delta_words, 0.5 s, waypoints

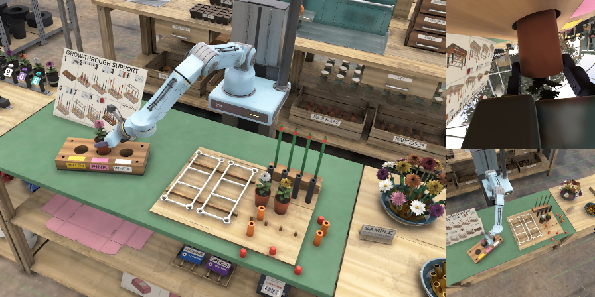R -401 959 1243, -83 50 23, -27 0 -96, 57. Base. Camera 1064, 3 63 78, 100 -5 0

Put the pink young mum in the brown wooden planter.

R down 36 tipaway 0 open 11 B500500500
